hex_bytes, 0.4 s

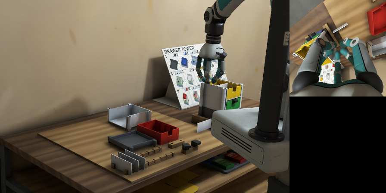R 280 428 1755, 0 100 0, -80 0 60, 16, tips 0 -17 145, 20 -6 144, 9 13 144, -9 12 144, -20 -7 145. Base. Camera 1447, 1 28 96, 100 -5 0

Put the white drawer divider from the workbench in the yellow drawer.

96A7C5ACF80A7F591AD8780078B84684C7EF84485D8828487A28828487C27EF844800800800
